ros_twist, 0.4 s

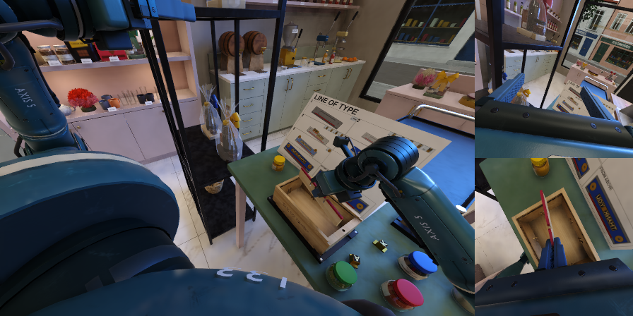R 456 49 121, 23 30 -92, 79 -62 0, 3. L 300 381 494, 99 10 -7, 11 -99 8, 110. Base. Head 39 40. Camera 96 53 485, 60 48 -65, 63 -78 0

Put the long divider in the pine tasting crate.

right_twist: {linear: {x: -0.002, y: -0.005, z: -0.035}, angular: {x: -0.07, y: -0.25, z: 0.02}}
right_gripper: {position: 0.000}
left_twist: {linear: {x: 0.000, y: 0.000, z: 0.000}, angular: {x: 0.00, y: 0.00, z: 0.00}}
left_gripper: {position: 0.110}
cmd_vel: {linear: {x: 0.000, y: 0.000}, angular: {z: 0.000}}
head: {pan: 0.00, tilt: 0.00}
